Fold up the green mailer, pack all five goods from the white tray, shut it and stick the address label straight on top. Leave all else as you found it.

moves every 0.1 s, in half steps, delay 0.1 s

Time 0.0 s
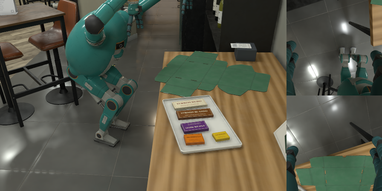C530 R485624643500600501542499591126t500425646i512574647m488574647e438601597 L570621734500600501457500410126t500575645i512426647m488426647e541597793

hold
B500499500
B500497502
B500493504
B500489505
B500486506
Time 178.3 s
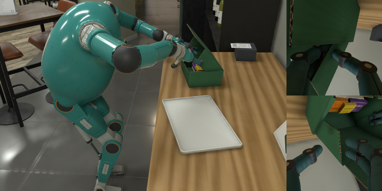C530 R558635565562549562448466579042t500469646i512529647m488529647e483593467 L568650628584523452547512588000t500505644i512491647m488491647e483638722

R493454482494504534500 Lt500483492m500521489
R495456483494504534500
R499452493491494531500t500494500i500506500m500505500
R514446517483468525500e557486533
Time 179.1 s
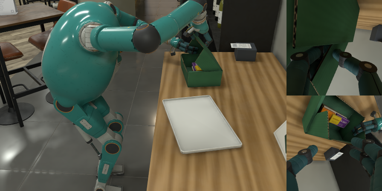C530 R563612568516581557434466567060t500460646i512538647m488537647e500581480 L568650628584523452547512588000t500505645i512491647m488491647e483638722

R537448570467434498500t500494500i500508500m500507500
R541462594462432478500t500498500i500502500m500502500e575452655
R545478612460434456500t500492500i500508500m500508500
R546492622460438439500t500498500i500501500m500502500
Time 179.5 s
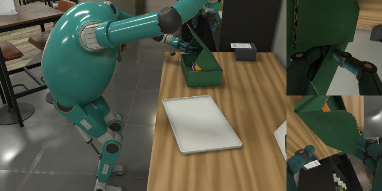C530 R570602584498593538407485532070t500456646i512543647m488543647e521575509 L568650628584523452547512588000t500505645i512491647m488491647e483638722

R529510628468450442500t500494500i500506500m500506500
R505520626481468457500e510484591 Lt500484493i500523487m500521488
R494518586490484476500
R497508537497494489500
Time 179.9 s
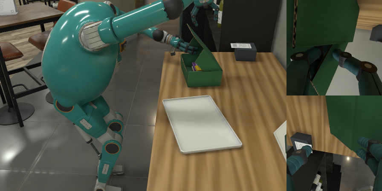C530 R575604611522595522403522500081t500450646i512549647m488549647e526569534 L568650628584523452547512588000t500505645i512491647m488491647e483638722

hold
hold
R501502499
hold
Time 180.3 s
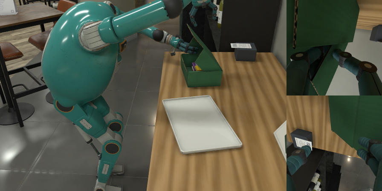C530 R575604613524594522403525499083t500449646i512550647m488549647e526568537 L568650628584523452547512588000t500505645i512491647m488491647e483638722

hold
R500502500
hold
hold
R475520497
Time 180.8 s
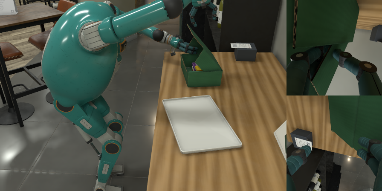C530 R574605613524594522403525499083t500449646i512550647m488549647e526569537 L568650628584523452547512588000t500505645i512491647m488491647e483638722

R451542495 Li500524486m500522488
R449558494
R463566497
R483576500e507530485
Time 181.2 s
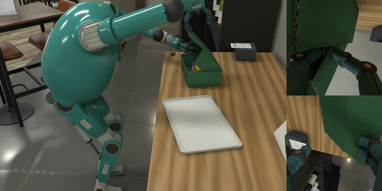C530 R567612612525594522403526499082t500449646i512548647m488549647e526572531 L568651628584524452547512588000t500505645i512491647m488491647e483638722

R500584500499498504500i500505500e510538496
R523586500498498510500i500507500e514544512
R541582502498498516500i500508500e514546523
R557570504497496517500i500506501
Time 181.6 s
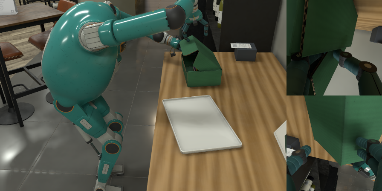C530 R566627612520595522402521498082t500449646i512547646m488550647e528578530 L568651628584523452547511588000t500506645i512492647m488491647e483639721

R564550505498496516500
R544530502500498508500i500497501m500498500
R518516499500498506500t500502500i500498501m500497501
R493508498498498527500t500506500i500493501m500493501
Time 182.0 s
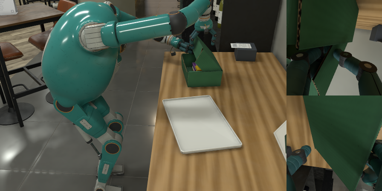C530 R576637613508597521400509496089t500449646i512558646m488555646e530586539 L569651628585523452547511588000t500506646i512492647m488492647e484638722

R476510498498498549500t500513499i500488501m500488501
R477508502499498542500t500520498i500482500m500483500
R490502501500498517500t500520497i500482500m500482499
Rt500512499i500491500m500490500
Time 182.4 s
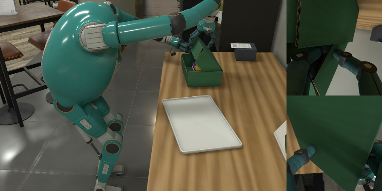C530 R572639613483596521402484494073t500458645i512549647m488547647e530590548 L568650628584523452547512587000t500506646i512492647m488492647e484638722

Rt500506500i500499500m500499500
Rt500500501i500505500m500504500 Lt500485493i500519489m500518490
Rt500499501i500506500m500504500 Lt500494497i500509496m500508496
Rt500498500i500504500 Lt500501500i500499500m500499500
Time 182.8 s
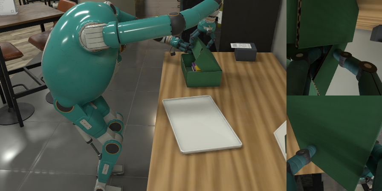C530 R572638613482596520402483494069t500458645i512546647m488544647e530590548 L568650628584523451547512587000t500506646i512492647m488491647e483638722

Rt500498500i500502500m500502500 Lt500502500i500499500m500498500
Rt500498500 Lt500503500i500498499m500498499
Rt500498500i500501500 Lt500504500i500497499m500497499
Rm500501500 Lt500512500i500491499m500491499
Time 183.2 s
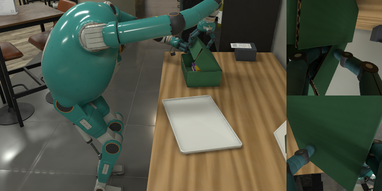C530 R572638613482596520402482494078t500455645i512552647m488549647e530590548 L568651628584523451547512587003t500508645i512489647m488489647e483638722

Lt500511500i500491500m500489500
Ri500498500m500498500 Li500495500m500490500
Rt500502500i500495500m500495500 Lt500503500m500492500
Rt500504500i500493500m500493500
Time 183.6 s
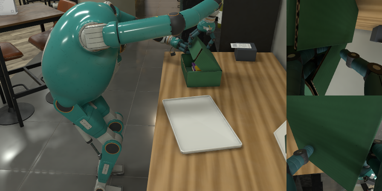C530 R572638613481596520402482494081t500454645i512554647m488551647e530590548 L568651628584523451547512587022t500519645i512481647m488480647e483638722

Lm500497500
L499498499m500499500
Rm500496501 L482498498m500501500
Ri500496501 L459498498
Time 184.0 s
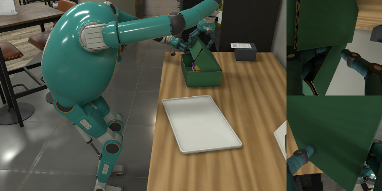C530 R572638613481596520402482494079t500454645i512552646m488549646e530590548 L568651628584523451547512587025t500520646i512481647m488476646e483638722

Rt500503500i500497500m500497500 L446498499m500502500
Rt500501500i500499500m500499500 L446498502t500501500i500499500m500502500
L461494526497504500500m500503500
R500504500 L479486559497510500500t500502500i500498500m500501500
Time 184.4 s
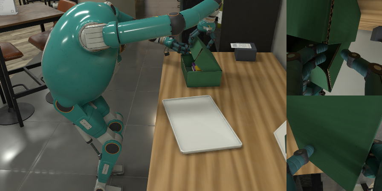C530 R572638613481596520402482494078t500454645i512551646m488548647e530590548 L558650628584523451547512587024t500520646i512481647m488478646e478639724

R494512500499500487500t500504500i500496501m500496500 L489484566497510500500
R486522500500500472500e501496435 L492486555497508500500
R479530498502500465500t500504500i500495500e500492428 L494490545497508500500
R475532497503500460500t500505500i500494500m500494500 L505488545493502504500t500502500i500498500m500497500
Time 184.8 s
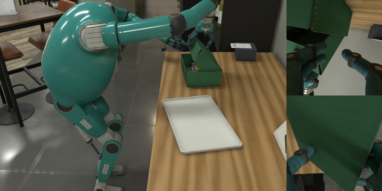C530 R570640613491598520401492494077t500455645i512551647m488548646e531589542 L554647639581522445553514584026t500522646i512479647m488479646e467627734

R469540497503500458500 L540488553477484522500
R466540497502498462500t500506500i500496500m500496500 L574484559463468536500t500504500i500496500m500496500
R476526498502498479500i500498500m500498500 L590482561457462542500
R490512498m500499500 L591486557455460546500t500504500i500495500m500496500
